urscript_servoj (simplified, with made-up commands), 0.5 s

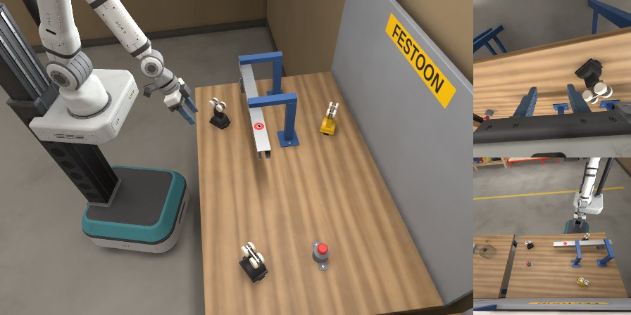R joints 6 14 141 -29 -1 16, 476 -43 945, 43 -4 -90, -10 99 -9, 53. Torso joints 520. Base. Camera 792 -815 1714, -14 61 -78, 99 15 -6
servoj([0.1106, 0.2484, 2.4693, -0.5031, -0.0261, 0.2735])
rq_move(132)
set_torso([0.520])
set_base([0.000, 0.000, 0.0000])

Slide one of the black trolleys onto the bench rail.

servoj([0.2659, 0.5195, 2.4372, -1.0725, -0.6188, 0.3188])
